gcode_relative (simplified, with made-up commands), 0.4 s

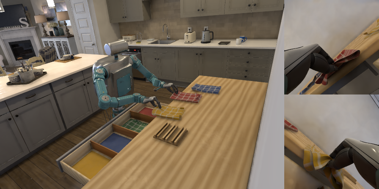R 638 -146 891, 76 0 -65, 65 0 76, 2, tips 12 33 125, 18 48 125, 4 51 126. L 641 141 889, 71 0 -71, -71 0 -71, 0, tips 14 -36 125, 18 -51 126, 4 -51 127. Base. Camera 1324 -1215 1616, -56 71 -43, 81 58 -11

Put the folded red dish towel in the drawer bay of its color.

T1 G91 G1 X5.3 Y0.1 Z26.0 A0.1 B5.5 C0.0 S0.0
T2 G91 G1 X4.9 Y-0.3 Z26.1 A-0.3 B4.8 C0.0 S0.0
